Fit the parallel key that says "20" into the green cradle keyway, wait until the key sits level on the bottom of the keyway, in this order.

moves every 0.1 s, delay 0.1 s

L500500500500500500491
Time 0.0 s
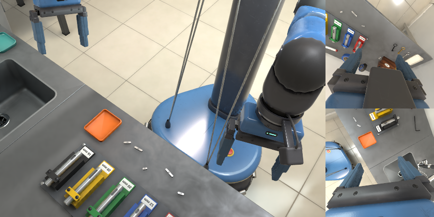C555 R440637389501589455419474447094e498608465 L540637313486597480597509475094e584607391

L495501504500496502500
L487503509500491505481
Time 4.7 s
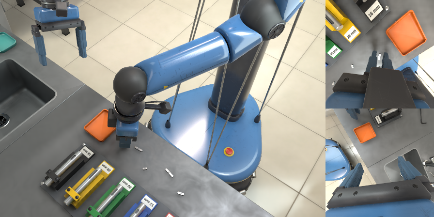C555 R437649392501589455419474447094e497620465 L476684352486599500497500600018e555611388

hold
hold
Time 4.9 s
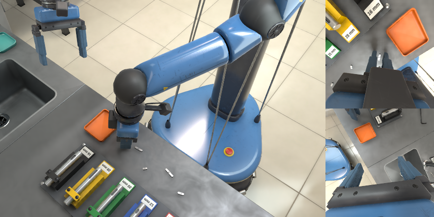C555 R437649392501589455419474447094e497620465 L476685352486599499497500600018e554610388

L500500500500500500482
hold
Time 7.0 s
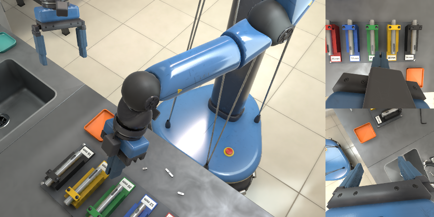C555 R437649392501589455419474447094e497620465 L473669321470590468431502572004e557610384

L498503486501491501500
L499501493
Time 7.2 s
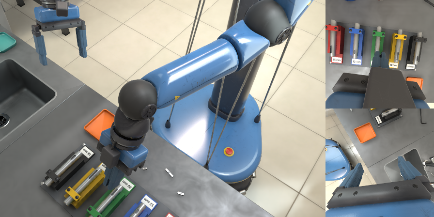C555 R437649392501589455419474447094e497620465 L472669315471589465423500564004e553607380

L500499498500499500500
L501500500
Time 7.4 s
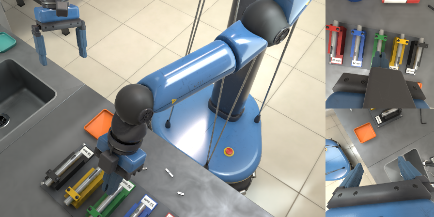C555 R437649392501589455419474447094e497620465 L472670313472589465422500562004e553607380

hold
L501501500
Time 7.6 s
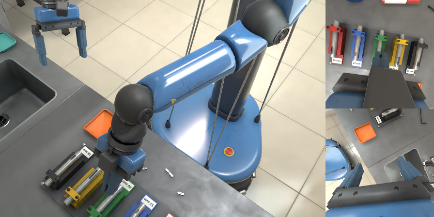C555 R437649392501589455419474447094e497620465 L472670313472589465421500562004e553607380

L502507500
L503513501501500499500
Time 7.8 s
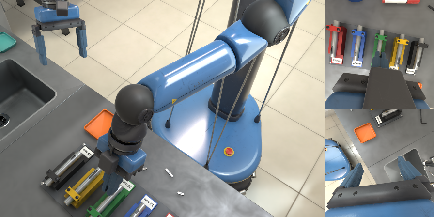C555 R437649392501589455419474447094e497620465 L472670313472589465421500562004e553607380

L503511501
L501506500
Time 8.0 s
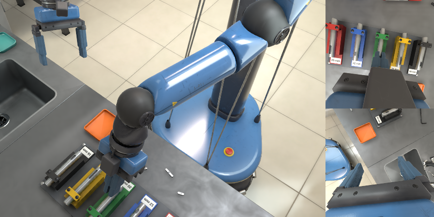C555 R437649392501589455419474447094e497620465 L472673314473590465421500562004e553607379

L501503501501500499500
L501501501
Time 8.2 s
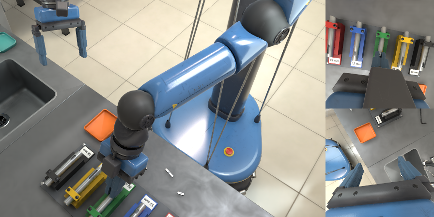C555 R437649392501589455419474447094e497620465 L473674314473590466421500562004e553607379

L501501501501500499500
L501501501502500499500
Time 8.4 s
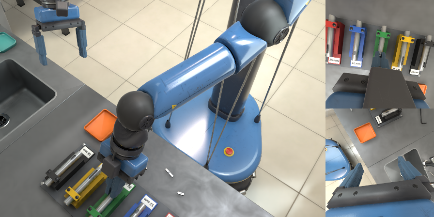C555 R437649392501589455419474447094e497620465 L473675314474590466421500562004e552606379

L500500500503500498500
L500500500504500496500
